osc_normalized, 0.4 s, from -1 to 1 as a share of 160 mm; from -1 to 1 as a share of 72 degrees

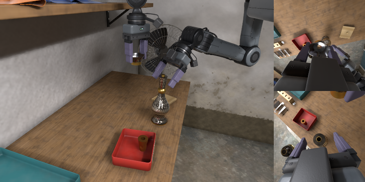R 375 40 205, 45 44 -78, 70 -72 0, 94. L 485 58 294, 0 0 -100, -54 -84 0, 63. Base. Camera 334 710 488, 20 -87 -45, -97 -23 1

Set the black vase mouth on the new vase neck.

[-0.074, -0.070, -0.487, 0.114, -0.119, -0.019, -1.00, -0.531, -0.086, -0.051, 0.000, 0.000, 0.000, -0.13, 0.000, 0.000, 0.000]
